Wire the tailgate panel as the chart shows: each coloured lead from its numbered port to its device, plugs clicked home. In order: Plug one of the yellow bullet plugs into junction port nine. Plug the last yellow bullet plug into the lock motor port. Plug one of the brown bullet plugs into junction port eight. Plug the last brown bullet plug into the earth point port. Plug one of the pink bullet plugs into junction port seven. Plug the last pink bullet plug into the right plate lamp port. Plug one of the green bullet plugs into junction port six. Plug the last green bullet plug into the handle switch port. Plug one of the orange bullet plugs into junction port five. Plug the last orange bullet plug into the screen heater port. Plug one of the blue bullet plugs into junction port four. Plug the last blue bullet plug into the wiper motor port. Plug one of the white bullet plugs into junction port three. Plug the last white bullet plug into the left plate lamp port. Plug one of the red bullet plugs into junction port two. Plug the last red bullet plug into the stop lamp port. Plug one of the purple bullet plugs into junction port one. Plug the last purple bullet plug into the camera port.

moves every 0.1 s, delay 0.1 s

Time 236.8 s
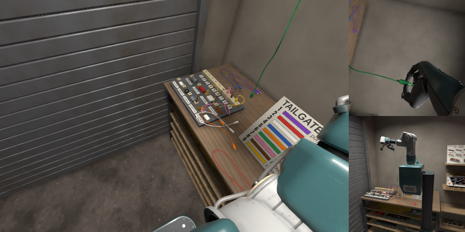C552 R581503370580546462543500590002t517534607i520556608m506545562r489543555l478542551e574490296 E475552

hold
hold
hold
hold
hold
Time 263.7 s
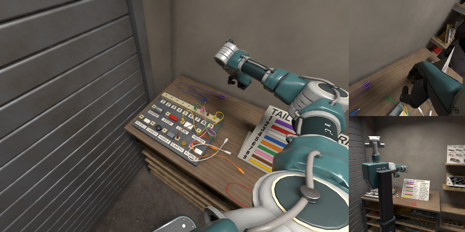C552 R582630395504597525599500485011t518528606i517566608m507543574r490540566l479539560e594572314 E475552

R497565498
R498561499
R498556499
R498548499
R497541498
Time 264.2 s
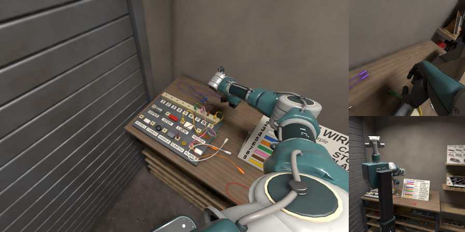C552 R582661395504597525599500485011t518528606i517566608m507543574r490540566l479539560e585585315 E475552

R498530498e485513503
R498522498e487509503
R499512499
R499507498
R500501499
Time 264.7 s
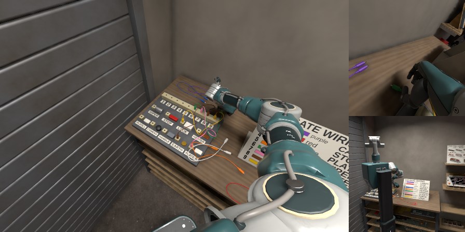C552 R581673395504597525599500485011t518528606i517566608m507543574r490540566l479539560e581590316 E475552

hold
R499499499
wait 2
R500499497 B501500500
R502499496 B502501500
R504498496 B504503500
R505498495 B506504500
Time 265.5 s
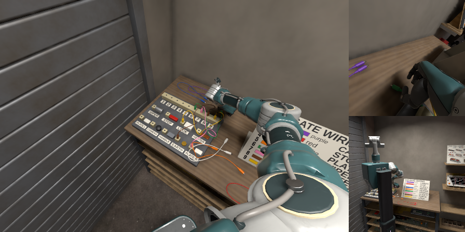C552 R582673395504597525599500485011t518528606i517566608m507543574r490540566l479539560e581590316 E475552

R506499494 B508505500
R508499493 B509505500
R510499492 B510506500
R511499491 B511507500
R512499490 B512508500
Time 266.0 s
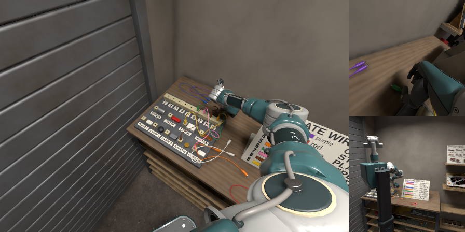C552 R586673392504597525599500485011t518528606i517566608m507543574r490540566l479539560e585588314 E475552

R511499489 B513508500
R513498489 B514508500
R513499489 B514508500
R514499489 B515509500
R513499489 B515509499
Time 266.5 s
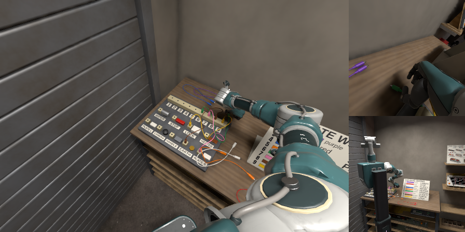C552 R592673387504597525599500485011t518528606i517566608m507543574r490540566l479539560e591586310 E475552

R514499489 B515509499
R513499489 B514509500
R513498490 B513508500
R511499490 B512508500
R511499491 B512507500
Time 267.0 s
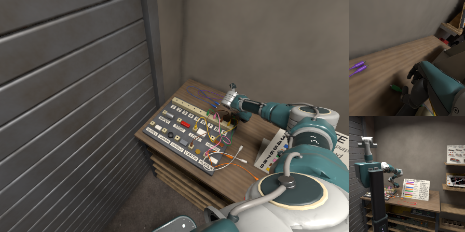C552 R600673382504597525599500485011t518528606i517566608m507543574r490540566l479539560e597583306 E475552

R510499491 B511507500
R509499492 B510506500
R507499493 B508505500
R506498494 B507504500
R505499495 B505503500
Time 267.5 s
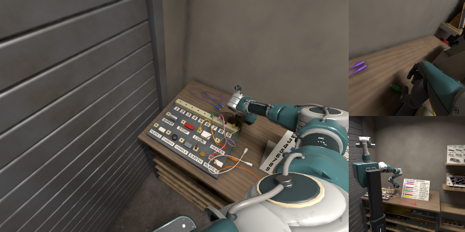C552 R605673379504597525599500485011t518528606i517566608m507543574r490540566l479539560e600581304 E475552

B503502500
R501499497 B502501500
R500499498
hold
hold
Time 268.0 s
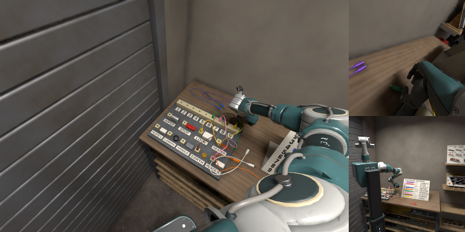C552 R606673378504597525599500485011t518528606i517566608m507543574r490540566l479539560e601581303 E475552

hold
R499489498500499500500
R499478498500498500500
R499465499500497500500
R496458501500495500500
